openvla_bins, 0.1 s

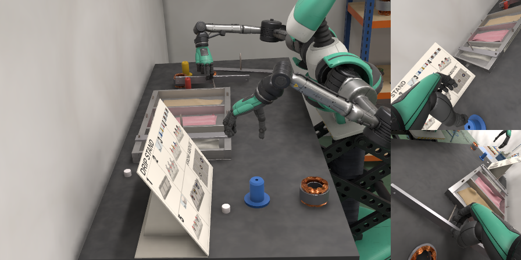R 60 -247 2157, 4 81 58, 17 57 -81, 2, tips 16 41 122, 24 58 124, 6 57 123, -10 43 56, -22 42 51. L 150 6 1361, 7 88 47, 90 14 -40, 71, tips 15 -4 125, 21 -90 126, 4 -90 126, -13 -90 122, -27 -92 108. Base. Camera 845, -7 -88 -46

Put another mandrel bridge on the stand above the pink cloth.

129 126 128 128 128 128 0 128 128 128 128 128 128 128 128 128 128 128 128 128 128 128 128 128 128 128 128 128 187 128 128 128 128 128 128 128 128 128 128 128 128 128 128 128 128 128 128
